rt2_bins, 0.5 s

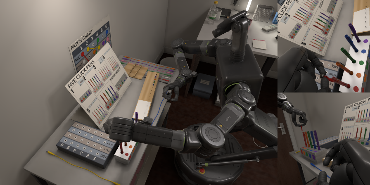R 376 112 855, 3 89 -45, 86 20 46, 4, tips 17 33 106, 18 61 108, 6 43 74, -10 40 66, -21 39 60. L 587 444 962, 1 0 -100, -50 87 -1, 0, tips 18 -35 106, 19 -55 108, 6 -44 64, -10 -41 58, -22 -41 52. Base. Camera 442 915 1695, 10 -71 -70, -99 -14 0

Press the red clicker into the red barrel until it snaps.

0 128 128 128 128 128 128 244 128 128 128 128 128 128 128 128 128 128 128 128 128 128 128 126 127 122 125 118 128 255 128 128 128 128 128 128 128 128 128 128 128 128 128 128 128 128 128 128
